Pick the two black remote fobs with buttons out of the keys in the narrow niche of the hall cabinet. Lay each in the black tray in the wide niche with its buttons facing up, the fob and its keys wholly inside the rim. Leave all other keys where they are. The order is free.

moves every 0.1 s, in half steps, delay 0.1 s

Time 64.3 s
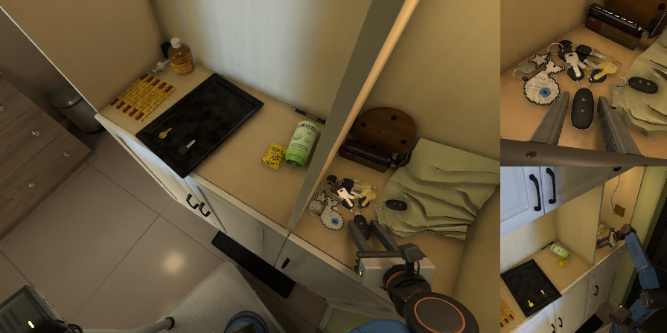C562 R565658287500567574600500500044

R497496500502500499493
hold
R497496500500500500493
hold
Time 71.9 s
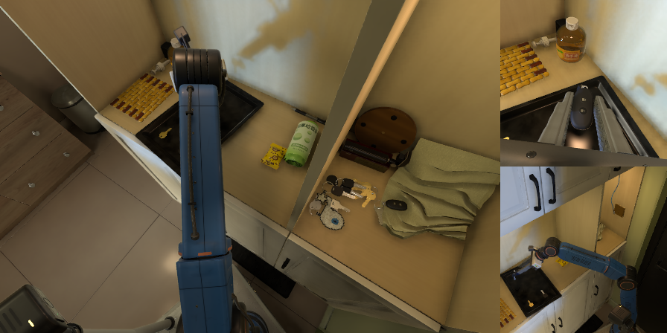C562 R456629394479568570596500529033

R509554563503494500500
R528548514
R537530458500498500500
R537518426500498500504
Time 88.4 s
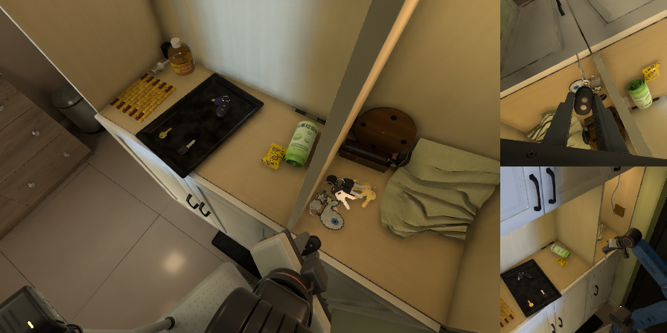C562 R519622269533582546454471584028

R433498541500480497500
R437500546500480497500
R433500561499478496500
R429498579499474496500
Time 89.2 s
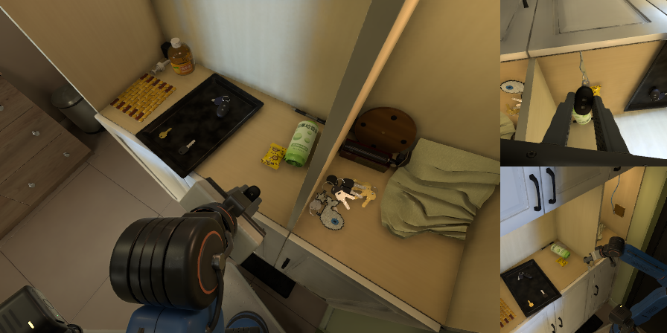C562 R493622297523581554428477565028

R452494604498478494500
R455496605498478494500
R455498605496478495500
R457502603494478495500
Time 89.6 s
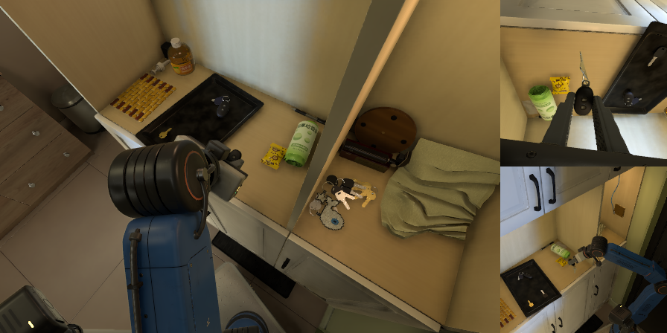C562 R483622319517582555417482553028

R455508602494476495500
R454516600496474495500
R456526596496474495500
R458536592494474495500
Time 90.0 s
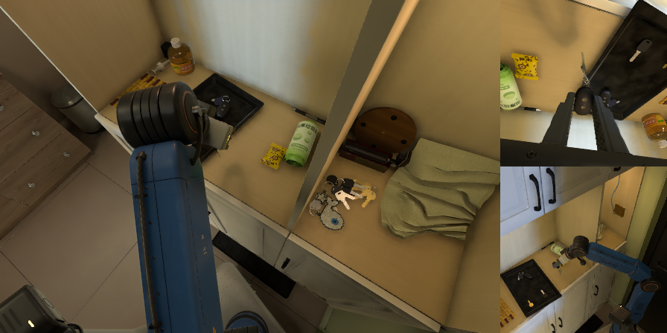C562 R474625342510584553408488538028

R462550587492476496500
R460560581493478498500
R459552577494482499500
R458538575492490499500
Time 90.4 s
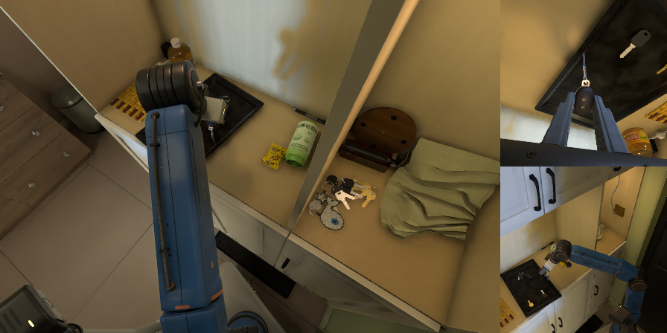C562 R466637361504587549403492522028

R458528575489496498500
R460524571489498498500
R464526563487500499500
R468528555486500498500
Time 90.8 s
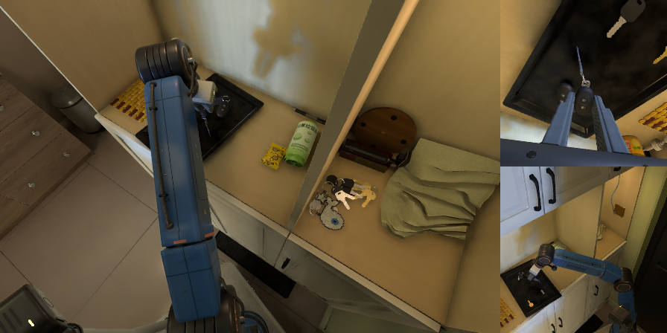C562 R456645378503591540402495519028

R473534544488500497500
R479536535489500498500
R483532525490500500500
R487532519492500499500
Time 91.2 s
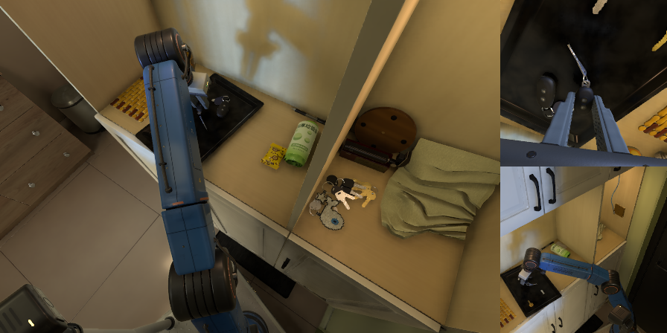C562 R452652387505594532402498519028

R489526515494500499500
R491522511494500499500
R496512505496500501500
hold
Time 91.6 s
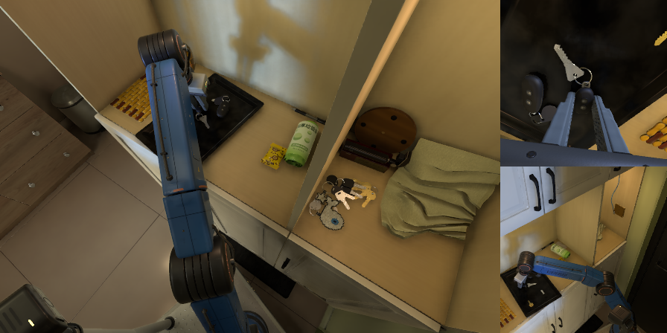C562 R450659390505596527402500519028

R500496497500500500500
hold
hold
R500496497500500500514
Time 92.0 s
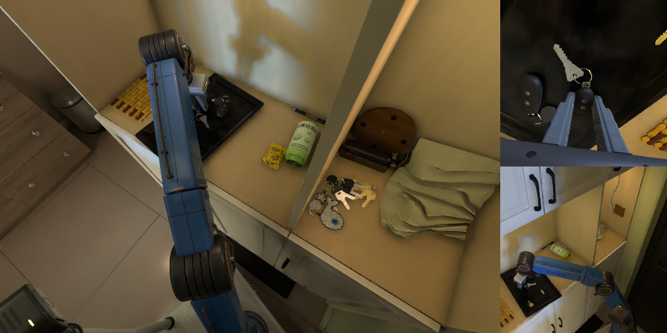C562 R450659390505596527402500519028

hold
hold
hold
hold
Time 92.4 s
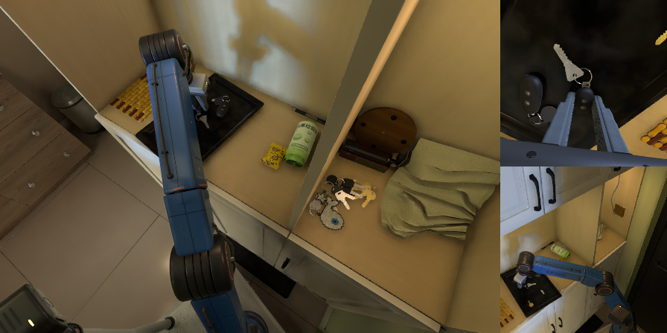C562 R450659390505596527402500519040

hold
R498494497
R496476495508500501500
R494452492517500503500
R491434481524500505500
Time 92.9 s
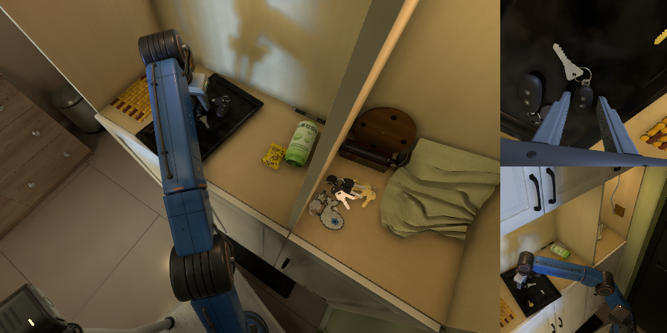C562 R449658391505596529402499519042

R485430476525500507500
R479430468526500506500
R475434462526500506500
R473444460524500505500
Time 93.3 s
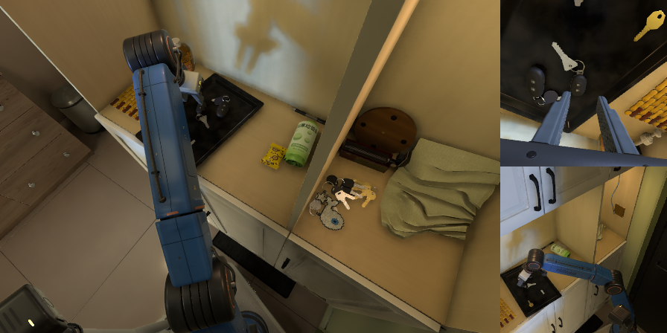C562 R446644386501589545402492519042

R477458465521500505500
R485476479
R495488489
hold
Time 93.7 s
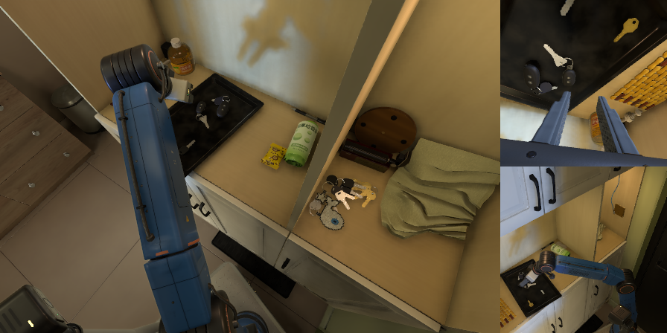C562 R442635379499582558402487517042

hold
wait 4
R499496496
hold
hold
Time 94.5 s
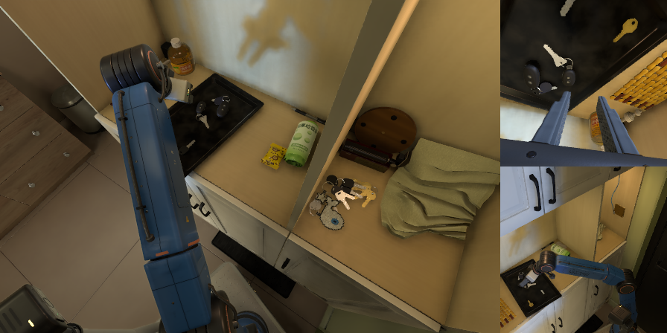C562 R442635379499582557402487517042

hold
hold
hold
hold
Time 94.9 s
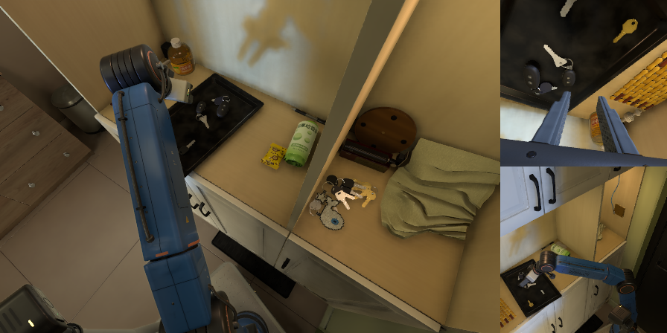C562 R442635379499582557402487517042

hold
hold
hold
hold
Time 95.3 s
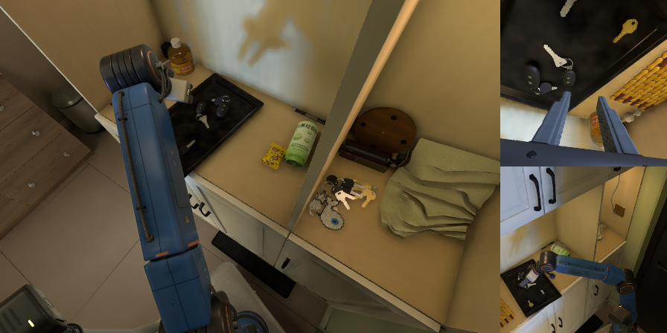C562 R442635379499582557402487517042

done
